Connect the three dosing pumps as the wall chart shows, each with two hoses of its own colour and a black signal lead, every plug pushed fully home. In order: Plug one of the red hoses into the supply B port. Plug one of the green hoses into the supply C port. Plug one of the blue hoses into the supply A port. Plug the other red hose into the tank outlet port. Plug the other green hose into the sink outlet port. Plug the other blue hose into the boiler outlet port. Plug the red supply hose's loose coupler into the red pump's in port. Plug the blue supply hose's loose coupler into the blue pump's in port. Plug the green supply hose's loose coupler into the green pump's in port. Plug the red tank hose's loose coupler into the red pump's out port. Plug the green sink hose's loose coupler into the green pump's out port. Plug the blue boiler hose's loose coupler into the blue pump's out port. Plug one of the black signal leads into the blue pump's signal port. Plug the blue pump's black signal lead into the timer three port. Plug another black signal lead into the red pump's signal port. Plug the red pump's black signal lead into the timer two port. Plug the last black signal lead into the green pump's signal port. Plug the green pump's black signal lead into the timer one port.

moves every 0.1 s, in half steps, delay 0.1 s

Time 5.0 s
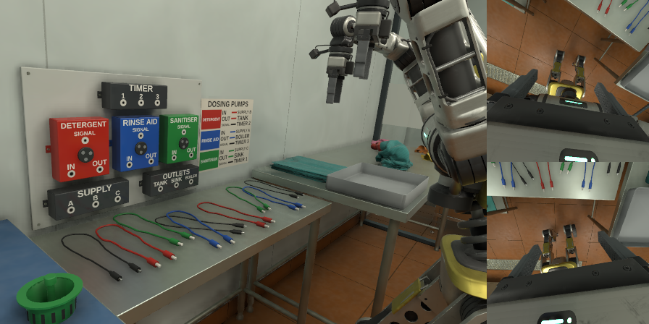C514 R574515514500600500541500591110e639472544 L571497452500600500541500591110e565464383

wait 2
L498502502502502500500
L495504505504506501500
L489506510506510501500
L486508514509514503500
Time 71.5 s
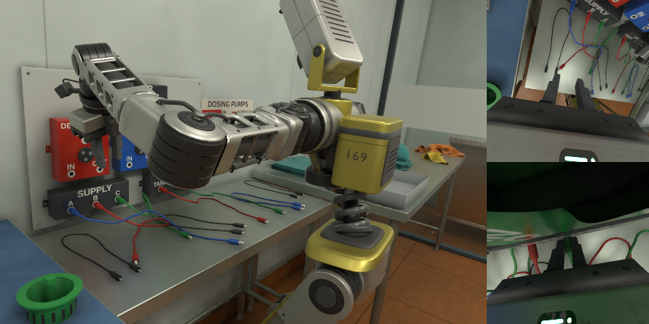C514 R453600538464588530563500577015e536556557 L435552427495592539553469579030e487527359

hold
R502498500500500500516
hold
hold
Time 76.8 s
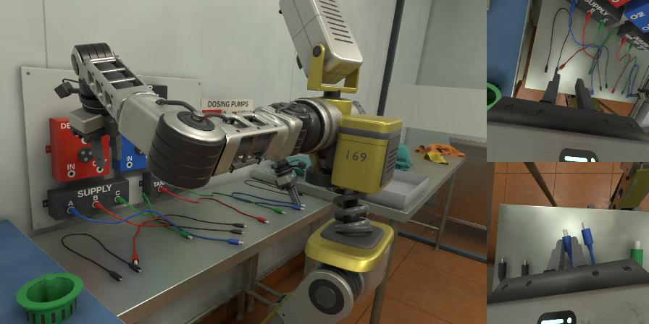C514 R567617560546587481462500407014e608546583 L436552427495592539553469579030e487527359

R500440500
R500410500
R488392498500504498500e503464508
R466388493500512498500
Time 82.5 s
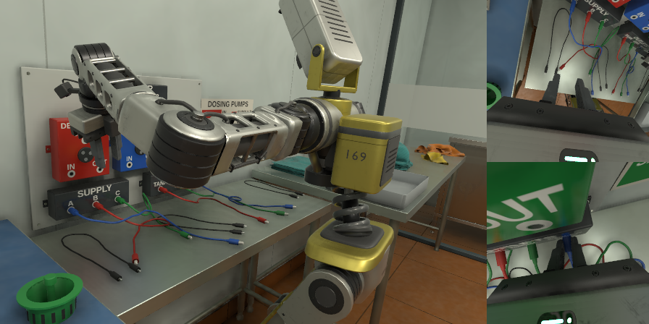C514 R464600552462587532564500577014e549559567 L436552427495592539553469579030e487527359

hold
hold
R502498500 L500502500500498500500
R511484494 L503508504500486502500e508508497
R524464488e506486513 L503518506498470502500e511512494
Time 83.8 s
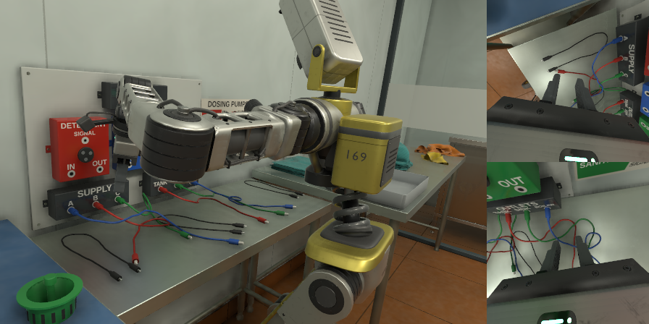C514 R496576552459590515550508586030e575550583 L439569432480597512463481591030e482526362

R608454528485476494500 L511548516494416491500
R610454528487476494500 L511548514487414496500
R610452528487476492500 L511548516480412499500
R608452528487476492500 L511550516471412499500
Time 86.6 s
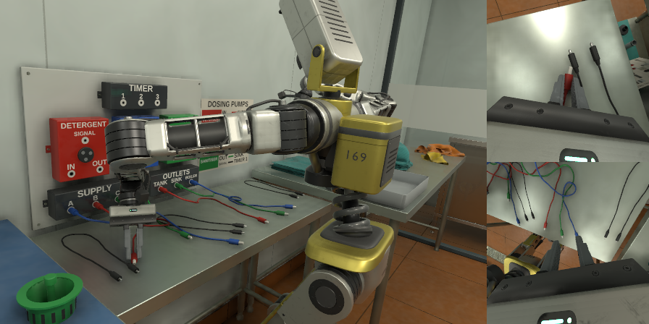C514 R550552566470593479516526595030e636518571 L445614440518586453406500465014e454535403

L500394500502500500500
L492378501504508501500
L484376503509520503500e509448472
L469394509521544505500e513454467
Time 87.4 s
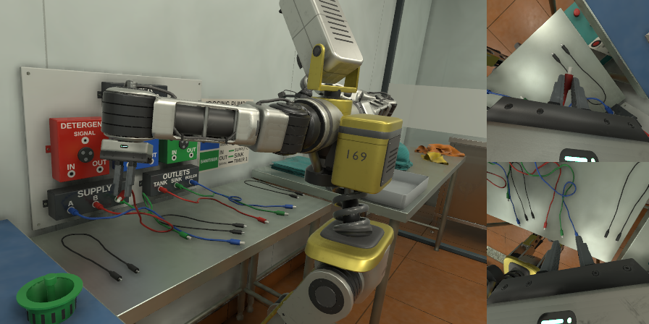C514 R550552566470593479516526595030e636518571 L435576443498596472401501511014e459521390

L450476527521592492500
L452484526506594497500
L454490528495596507500
L454496528491596520500
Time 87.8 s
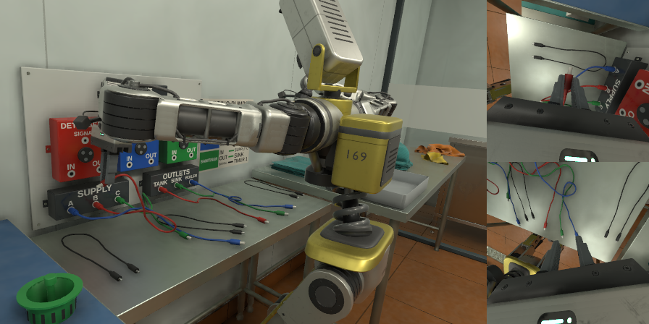C514 R550552566470593479516526595030e636518571 L424571449491599491430500572014e460520389

L454500528489594530500e499496504
L454506530492594536500e508500485
L457510532498594537500e515510469
L458514529505592532500e518516464
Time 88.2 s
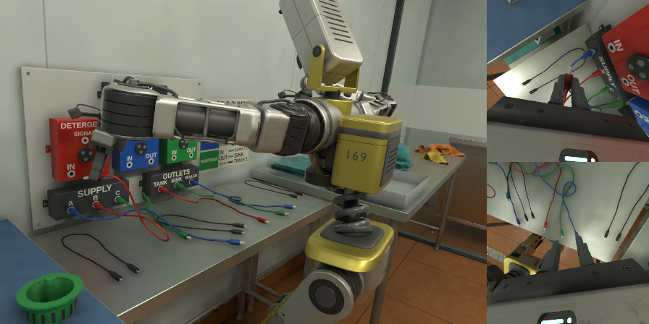C514 R550552566470593479516526595030e636518571 L414571456467595499495499600014e460520389

L462512529508588525500
L471508521506568513500
L480506514503544506500
L489504508500524502500
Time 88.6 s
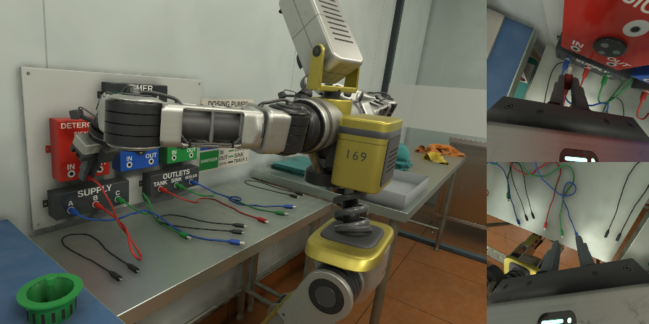C514 R550552566470593479516526595030e636518571 L406573462459587528557500582014e463523383

L496502503500512500500
hold
L500500500
hold
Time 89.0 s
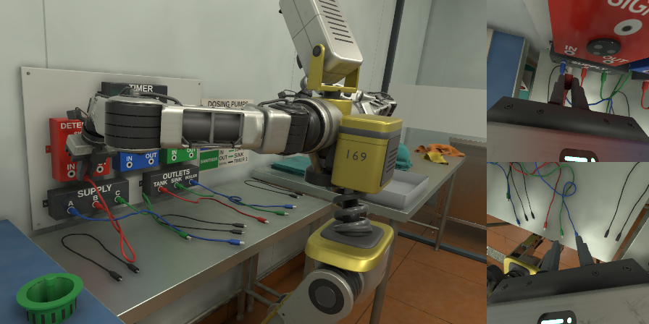C514 R550552566470593479516526595030e636518571 L405574462461587532564500577014e463523383

hold
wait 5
L485502505497500496500
L469506509495500495500
L469506511
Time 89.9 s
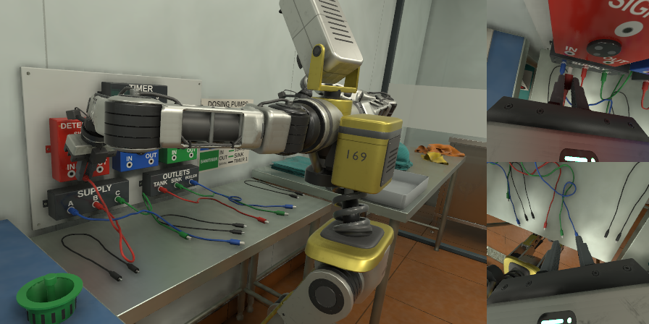C514 R550552566470593479516526595030e636518571 L403574463463588531564500577014e461523386

L480502512498500498500
L484498513
L484498513
L480498515
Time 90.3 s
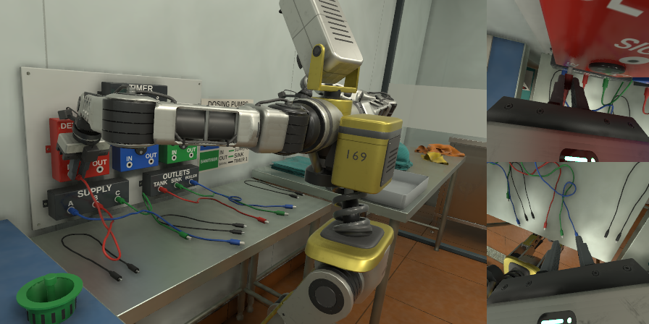C514 R550552566470593479516526595030e636518571 L398574465464589529564500577014e459523390

L477498518
L477498520
L477496518
L486498513505500505500
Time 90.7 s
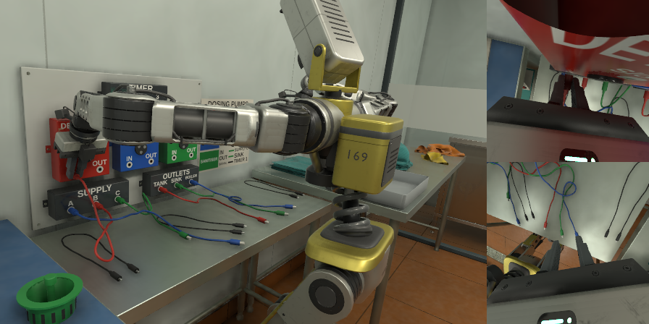C514 R550552565470593479516526595030e636518571 L396574468466590528564500577014e457523395

R498502502 L500498500
L502498500
L502498500
hold
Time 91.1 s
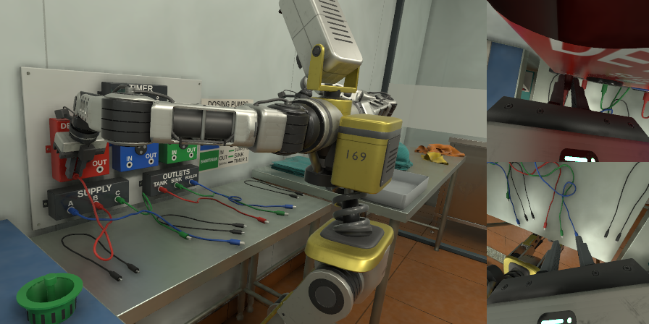C514 R550552566470593479516526595030e636518571 L396575468464589529564500577014e458523393

hold
L502498500500500500516
hold
hold
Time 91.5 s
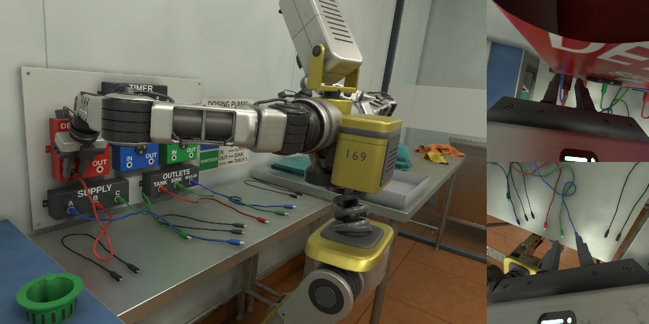C514 R550552566470593479516526595030e636518571 L396574468464589529564500577030e458523393

hold
L505490495
L516470487500498500500
L533452476500484500500
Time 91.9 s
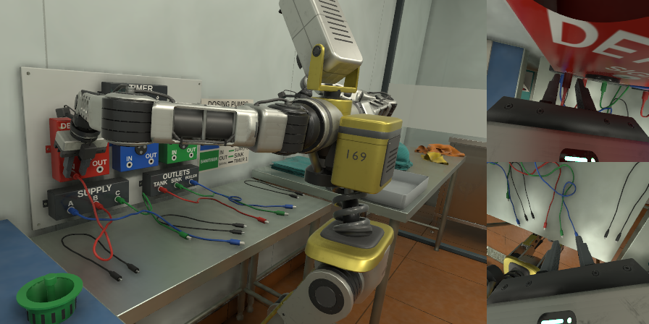C514 R550552566470593479516526595030e636518571 L397573467464589529563500577030e458523392

L552444469500464498500
L561454467496442490500e510474486
L562480473493424481500
L563502479493414471500
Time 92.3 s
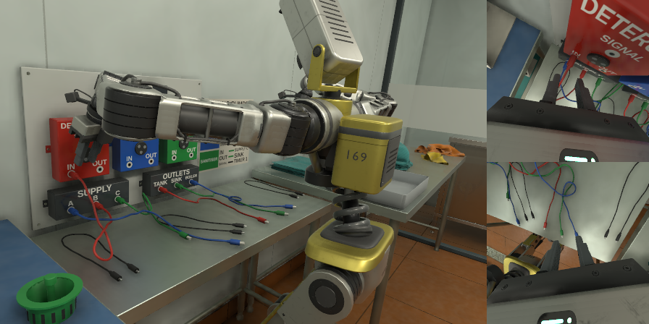C514 R550552566470593479516526595030e636518571 L410562460462592512528499596030e460518388

L565512479496412464500
L570512480502412463500
L574512483506414464500
L579512485511418470500
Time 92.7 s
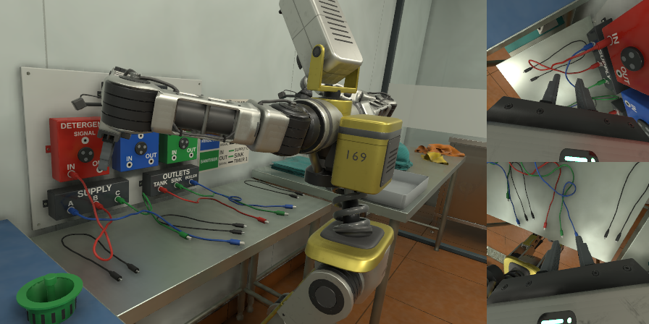C514 R550552566470593479516526595030e636518571 L422564456482598496471499596030e459517392

L581512486511418480500e513502471
L584512490506420489500e514500473
R500500500 L586510494501422496500e512498478
L587510498494422503500e503500495
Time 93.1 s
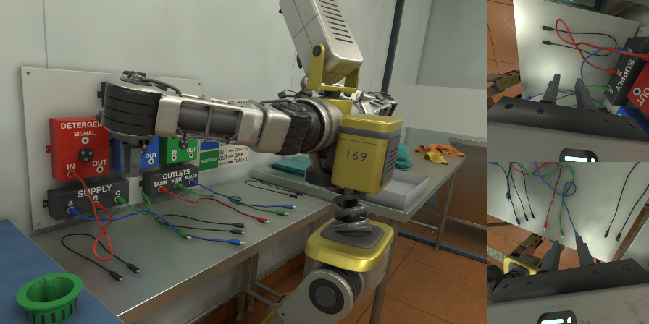C514 R550552566470593479516526595030e636518571 L440567453497600496422500562030e461518387

L587510502485422507500e491494518
L588510505477422506500e479488544
L589510509470424503500e472484563
L589510513467424497500e471486580
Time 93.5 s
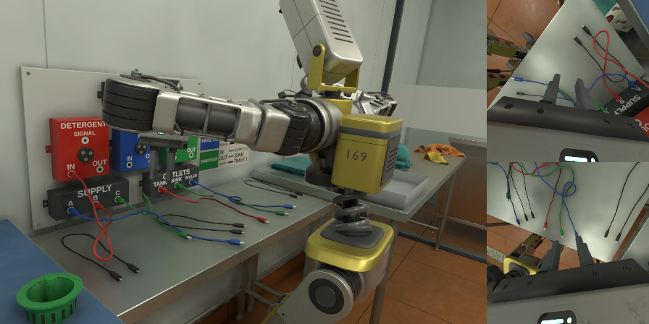C514 R550552566470593479516526595030e636518571 L462569454500598478400500502030e458516394

L590510517466424493500e475488581
L589510522468424491500
L588508528474424488500
L587508532482422489500
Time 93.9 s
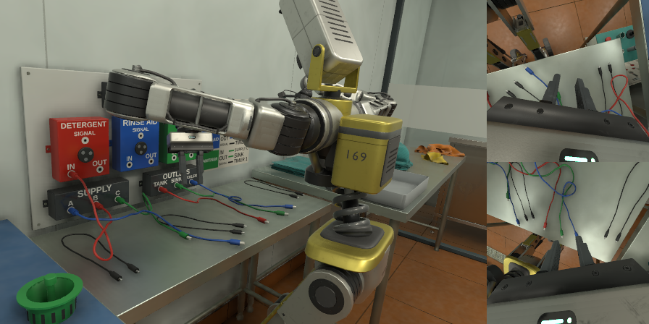C514 R550552566470593479516526595030e636518571 L479571458519591463411500455030e454514406

L585510536490422491500
L582514539497424494500
L576520544499424496500e499506494
L566540542502428498500e501510496
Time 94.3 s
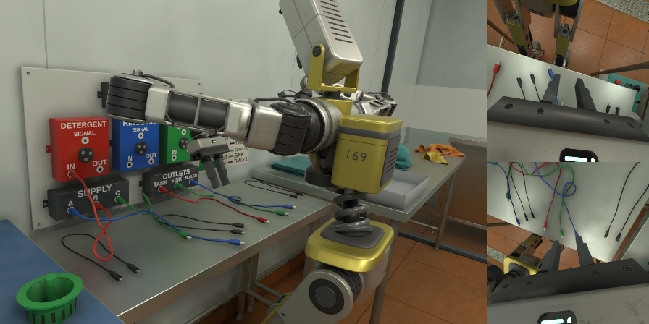C514 R550552566470593479516526595030e636518571 L499574467544587477456499410030e453516411

L553572536502440500500
L535602527502460500500
L514620514502480500500
L503610504
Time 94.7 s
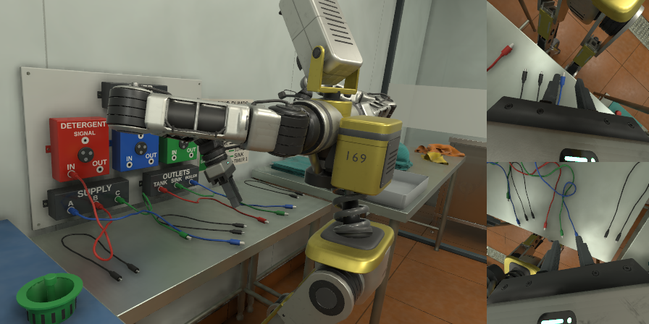C514 R550552566470593479516526595030e636519572 L507591472550586491485499401030e452522413

L498582500
L498550500
L498524500
L498508502
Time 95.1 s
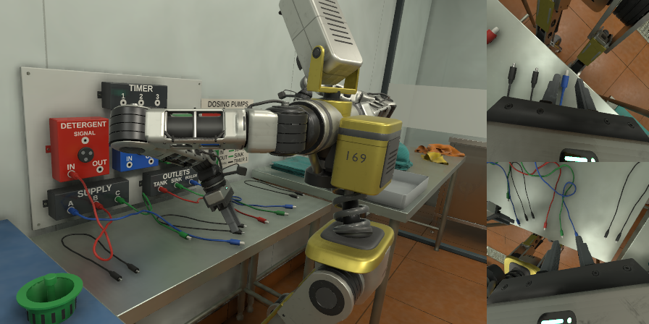C514 R550552566470593479516526595030e636519572 L507607472550587493486500401030e452532416

hold
L500500500
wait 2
L500524498
L500548498
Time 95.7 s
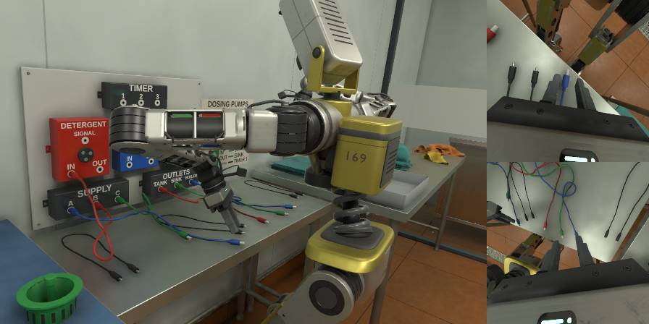C514 R550552566470593479516526595030e636519572 L507607472549587493486500401030e452532416

L500550500
L500536500
L500520500
L500510500500500500470
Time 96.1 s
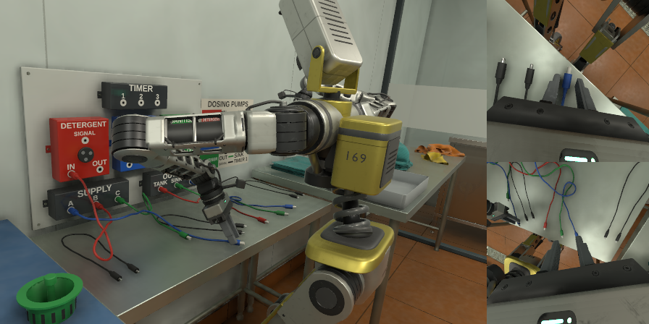C514 R550552566470593479516526595030e636519572 L507617472550587493486500401030e452537418

hold
hold
hold
L500498500
L500480500e497480496
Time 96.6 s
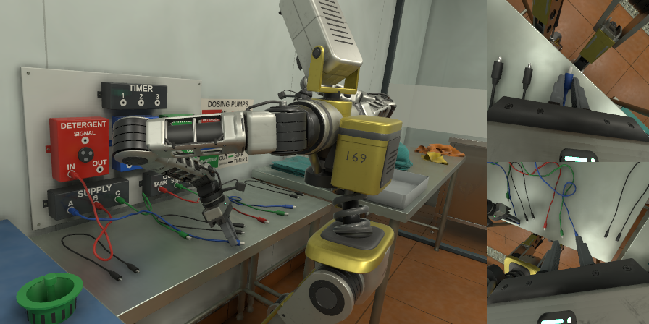C514 R550552566470593479516526595030e636519572 L507617472549587493486500401014e452538418

L500456500
L500426500
L496402501
L485386505500508500500
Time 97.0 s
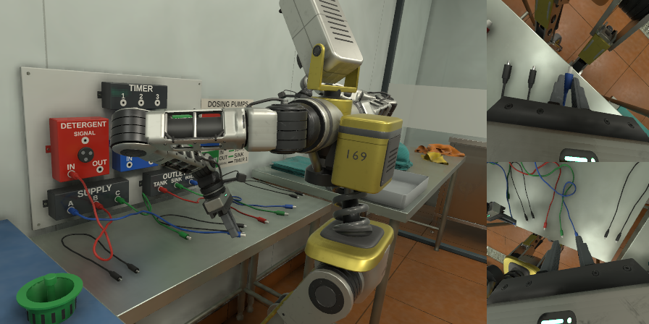C514 R550552566470593479516526595030e636518571 L507605472549587493486500401014e452529415

L469384509500518500500
L442404516500532498500
L417430522500544498500
L405452524500554498500
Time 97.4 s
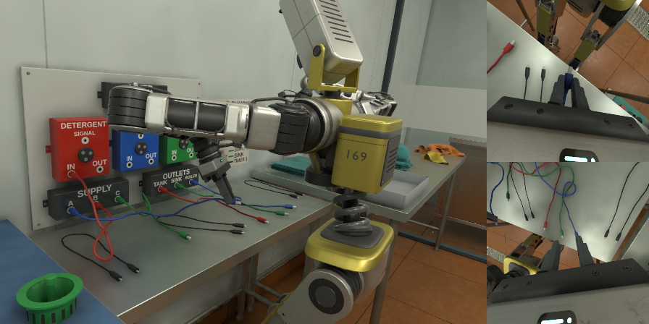C514 R550552566470593479516526595030e636518571 L500585474548587487474500404014e452521414

L403464524500560500500
L410472521501570504500e503478566
L420478518505578507500
L431482514514584512500
